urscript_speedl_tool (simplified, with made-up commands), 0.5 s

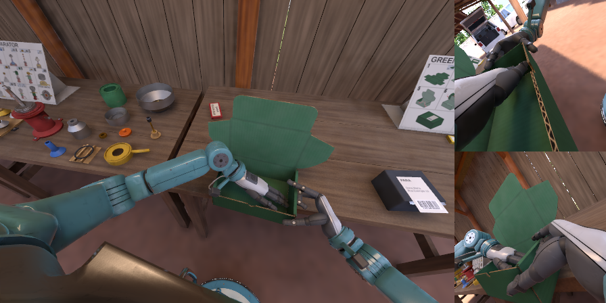R 178 478 216, -95 11 29, 25 -28 93, 71, tips 15 -12 123, 15 104 124, 6 44 75. L 91 553 242, 7 99 -15, -99 9 13, 26, tips 56 -104 74, 26 -143 97, 2 -146 110. Base. Head 20 50. Camera 1333, 0 76 64, 100 0 0

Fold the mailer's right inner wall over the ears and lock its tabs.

right: speedl(in_tool([-0.031, -0.010, 0.002, -0.02, -0.11, 0.01]), a=5)
right: rq_move(63)
right: set_thumb([0.000, -0.001, 0.000])
right: set_index([0.000, 0.000, 0.000])
right: set_middle([0.000, 0.000, 0.000])
left: speedl(in_tool([0.000, 0.000, 0.000, 0.00, 0.00, 0.00]), a=5)
left: rq_move(173)
left: set_thumb([0.000, 0.000, 0.000])
left: set_index([0.000, 0.000, 0.000])
left: set_middle([0.004, -0.010, -0.015])
set_base([0.000, 0.000, 0.000])
set_head([0.00, 0.00])
